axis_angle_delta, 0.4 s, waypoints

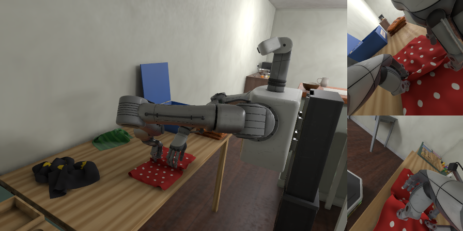R 442 9 829, 1 0 -100, 0 100 0, 66, tips 12 10 134, 25 92 135, 6 92 136, -11 93 131. L 581 9 796, 0 0 -100, -1 100 0, 0, tips 18 -45 132, 26 -60 135, 6 -61 135, -12 -58 131. Base. Camera -34 971 1426, 46 -84 -31, -86 -50 7

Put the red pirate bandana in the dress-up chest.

right position: 0.0 0.0 0.5; gripper: 6.5; thumb: 0.0 0.0 0.0; index: 0.0 0.0 0.0; middle: 0.0 0.0 0.0; ring: 0.0 0.0 0.0
left position: -0.1 0.0 -0.3; rotation: 0.88 -0.29 0.39 0.1; thumb: 0.4 -3.4 -1.9; index: -0.5 2.2 -1.1; middle: -0.1 1.2 -0.5; ring: 0.1 0.3 0.0
base: 0.0 0.0 0.0
